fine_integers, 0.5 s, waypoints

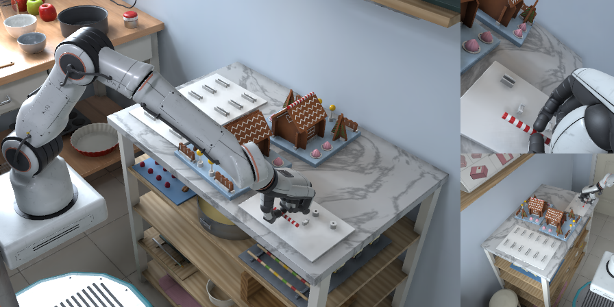R 473 -494 41, 5 -1 -100, 100 -6 5, 0, tips 24 53 154, 26 78 156, 9 63 93, -14 59 82, -31 59 74. Base. Camera -324 -1167 1031, 54 59 -61, 74 -67 1
47309,-49358,4150,22568,21273,438,0,2421,5295,15395,2612,7797,15618,933,6278,9257,-1398,5861,8203,-3073,5856,7405,0,0,0

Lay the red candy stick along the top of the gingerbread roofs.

50126,-42834,8679,25889,17113,359,0,2425,5635,15316,2634,7524,15492,932,6282,9243,-1403,6051,8129,-3022,5857,7377,-4,-3,0
